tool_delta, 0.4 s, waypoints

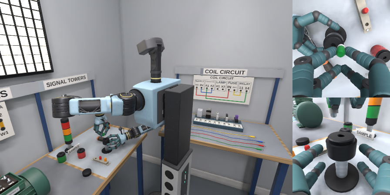R -286 622 915, -88 12 -46, -46 0 89, 60, tips 19 -38 131, 19 38 131, -19 38 131, -19 -38 131. L -317 531 907, 0 100 0, -75 -1 -66, 10, tips 19 12 130, 19 -14 130, -19 -5 130, -19 6 130. Base. Camera 674, -1 29 96, 100 2 0

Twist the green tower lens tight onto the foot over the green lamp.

R501500505500500500484t500509500i500492500m500492500r500508500 L493482498501500500490t500491496i500515494m500514493r500486493 B500500500
